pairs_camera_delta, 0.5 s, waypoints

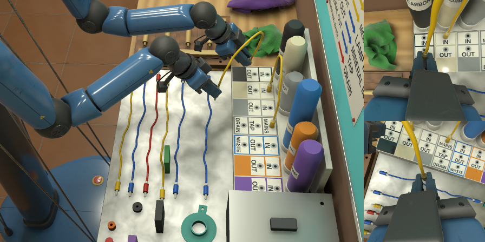R 91 -86 1294, 60 40 69, 38 62 -68, 12. L 198 -190 1409, 62 46 63, -21 88 -43, 12. Base. Camera 1111, -2 -61 -79

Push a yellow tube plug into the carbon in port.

R: position x=+29 y=-28 z=+26 rotation rx=+12.7 ry=+14.4 rz=+0.6 grip=-12 | L: position x=+48 y=+4 z=+8 rotation rx=-12.5 ry=+2.3 rz=-16.5 grip=-12 | base forward=+0 left=+0 turn_left=+0.0
